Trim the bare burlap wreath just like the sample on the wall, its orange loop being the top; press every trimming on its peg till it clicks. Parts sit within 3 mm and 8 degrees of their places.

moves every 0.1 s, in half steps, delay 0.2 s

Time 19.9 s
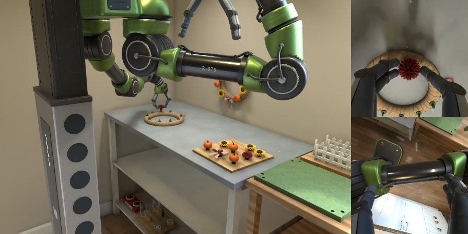C517 R521506452499600500590501456126t500425646i512574647m488574647e565531430 L478629722500600500594500535039t500529645i512473647m488473647e437579633

hold
hold
hold
hold
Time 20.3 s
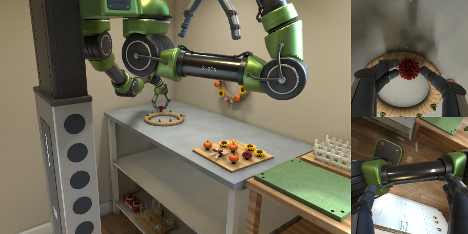C517 R521506452499600500590501456126t500425646i512574647m488574647e565531430 L478630722500600500594500535039t500529645i512473647m488473647e437580632

Lt500501500i500499500m500499500
Lt500503500i500497500m500497500
Lt500504500i500496500m500496500
Lt500503500i500497500m500497500
L498498499i500498500
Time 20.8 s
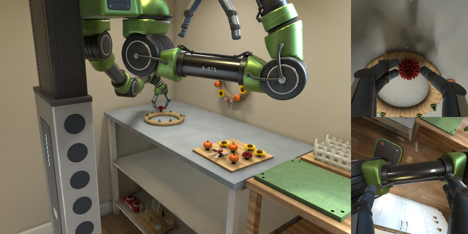C517 R521506452499600500590501456126t500425646i512574647m488574647e565531430 L478630721500600500594500535041t500530645i512472647m488472647e437580632

hold
L498494499
L496480499
L491462495
L478456491
